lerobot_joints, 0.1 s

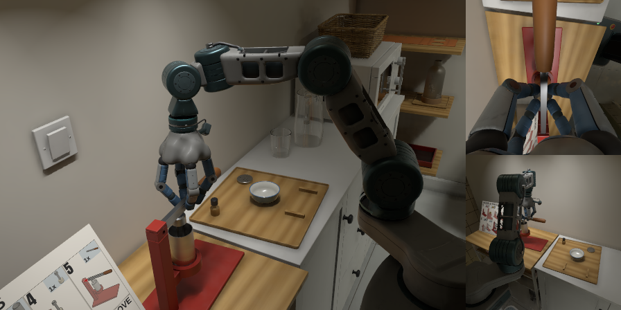R joints 31 -53 25 77 -32 75 -93, 565 144 241, -5 13 -99, -83 55 11, 24, tips 0 -21 157, 22 0 157, 0 22 157, -21 0 156. Torso joints 590. Camera 20 692 740, 53 -71 -46, -81 -58 -4
{"j1.pos": 30.8, "j2.pos": -53.0, "j3.pos": 25.1, "j4.pos": 77.4, "j5.pos": -32.0, "j6.pos": 75.0, "j7.pos": -92.8, "grip.pos": 15, "thumb_x.pos": 0.0, "thumb_y.pos": -20.9, "thumb_z.pos": 157.0, "index_x.pos": 22.0, "index_y.pos": 0.0, "index_z.pos": 157.1, "middle_x.pos": 0.0, "middle_y.pos": 22.0, "middle_z.pos": 156.7, "ring_x.pos": -20.8, "ring_y.pos": 0.0, "ring_z.pos": 156.3, "t1.pos": 590.3}

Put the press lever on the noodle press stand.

{"j1.pos": 30.8, "j2.pos": -53.0, "j3.pos": 25.2, "j4.pos": 77.3, "j5.pos": -31.8, "j6.pos": 75.2, "j7.pos": -92.9, "grip.pos": 27, "thumb_x.pos": 0.0, "thumb_y.pos": -29.8, "thumb_z.pos": 157.1, "index_x.pos": 30.3, "index_y.pos": 0.0, "index_z.pos": 157.2, "middle_x.pos": 0.0, "middle_y.pos": 31.0, "middle_z.pos": 156.8, "ring_x.pos": -30.3, "ring_y.pos": 0.0, "ring_z.pos": 156.9, "t1.pos": 590.4}
